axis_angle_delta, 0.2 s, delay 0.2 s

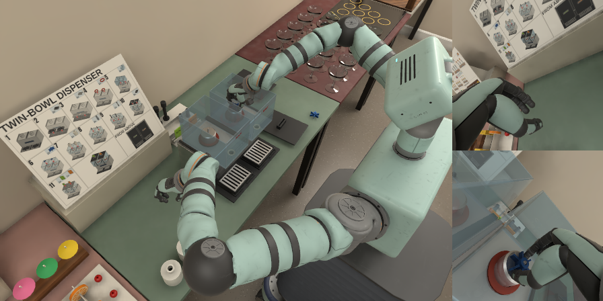R 582 -54 1002, 2 -1 -100, 100 4 2, 13, tips 14 21 104, 13 56 105, 6 37 54. L 482 358 994, 1 0 -100, -82 -57 0, 20, tips 13 -23 104, 18 -56 106, 3 -55 105. Base. Camera 65 618 1807, 40 -48 -78, -76 -64 1

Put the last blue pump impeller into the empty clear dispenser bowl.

right position: 0.0 -0.1 1.2; gripper: 1.9; thumb: -0.1 -0.4 0.0; index: -0.1 0.5 0.0; middle: 0.0 -0.1 0.8
left position: 0.0 2.2 -1.1; rotation: -0.16 0.98 0.15 0.2; gripper: 2.0; thumb: 0.0 0.0 0.0; index: 0.0 0.0 -0.1; middle: 0.0 0.0 0.0
base: 0.0 0.0 0.0
